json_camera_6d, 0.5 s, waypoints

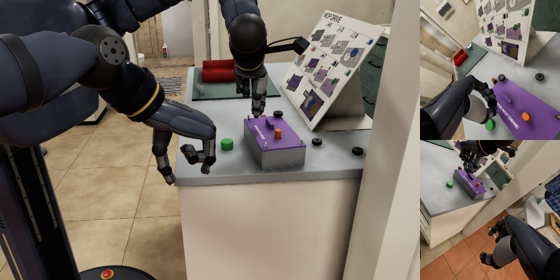R -34 49 528, 4 89 45, 90 -23 36, 27, tips 15 17 124, 15 75 125, 6 43 74, -10 41 66, -21 39 59. L 114 -73 812, 4 89 45, -20 44 -87, 15, tips 15 -31 124, 24 -60 126, 6 -62 125, -10 -43 56, -22 -42 51. Base. Camera 1286, -4 -89 -45
{"right": {"position": [-0.034, 0.049, 0.528], "rotation": [-0.428, -0.389, 0.816, 0.903, -0.229, 0.365], "gripper": 0.027, "thumb": [0.015, 0.017, 0.124], "index": [0.015, 0.075, 0.125], "middle": [0.006, 0.043, 0.074], "ring": [-0.010, 0.041, 0.066], "little": [-0.021, 0.039, 0.059]}, "left": {"position": [0.114, -0.073, 0.812], "rotation": [0.980, 0.050, -0.195, -0.197, 0.445, -0.874], "gripper": 0.015, "thumb": [0.015, -0.031, 0.124], "index": [0.024, -0.060, 0.126], "middle": [0.006, -0.062, 0.125], "ring": [-0.010, -0.043, 0.056], "little": [-0.022, -0.042, 0.051]}, "base": [0.000, 0.000, 0.000]}

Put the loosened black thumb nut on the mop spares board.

{"right": {"position": [-0.034, 0.049, 0.528], "rotation": [-0.428, -0.388, 0.816, 0.903, -0.228, 0.364], "gripper": 0.027, "thumb": [0.015, 0.018, 0.124], "index": [0.015, 0.075, 0.125], "middle": [0.006, 0.043, 0.073], "ring": [-0.010, 0.041, 0.066], "little": [-0.021, 0.038, 0.059]}, "left": {"position": [0.109, -0.137, 0.940], "rotation": [0.917, 0.143, -0.373, -0.397, 0.425, -0.813], "gripper": 0.000, "thumb": [0.017, -0.051, 0.118], "index": [0.022, -0.050, 0.122], "middle": [0.006, -0.053, 0.121], "ring": [-0.010, -0.043, 0.055], "little": [-0.021, -0.041, 0.051]}, "base": [0.000, 0.000, 0.000]}
